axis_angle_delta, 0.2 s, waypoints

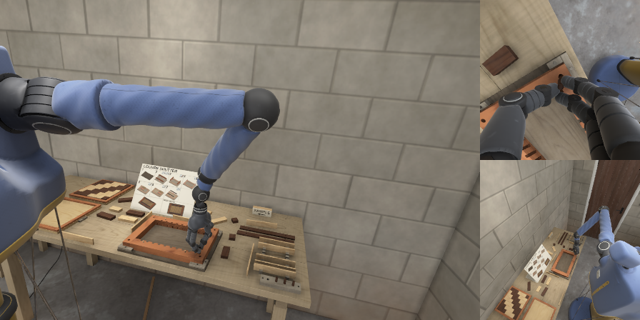R 229 -653 92, -5 0 -100, -58 82 3, 0, tips 0 -12 175, 15 11 178, -15 2 175. Base. Camera -637 -641 790, 94 -18 -29, -16 -98 9

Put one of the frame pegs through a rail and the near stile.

position: -0.5 -0.3 -0.3; rotation: -0.42 -0.91 0.01 1.0; thumb: 0.0 0.7 -0.3; index: 0.0 -1.3 -0.6; middle: 0.0 -0.2 -0.1
base: 0.0 0.0 0.0
